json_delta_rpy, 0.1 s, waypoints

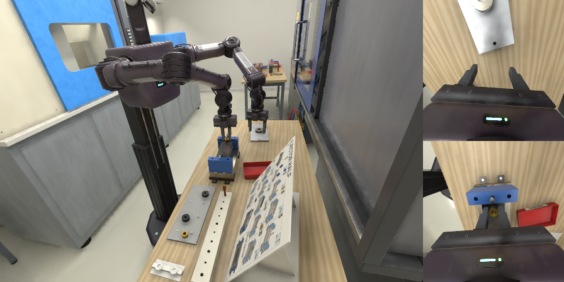R 407 71 130, 0 0 -100, 97 24 0, 21. L 510 262 95, 0 0 -100, 100 -7 0, 72. Base. Camera 806 -739 624, -45 75 -49, 88 47 -10

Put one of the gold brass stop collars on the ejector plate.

{"right": {"position": {"x": -0.5, "y": -0.2, "z": -4.4}, "rotation": {"roll": 0.3, "pitch": 0.4, "yaw": -0.5}, "grip": 0.00}, "left": {"position": {"x": 0.1, "y": -0.3, "z": 0.0}, "rotation": {"roll": 0.1, "pitch": -0.1, "yaw": 0.0}}, "base": {"forward": 0.2, "left": -0.1, "turn_left": 0.0}}
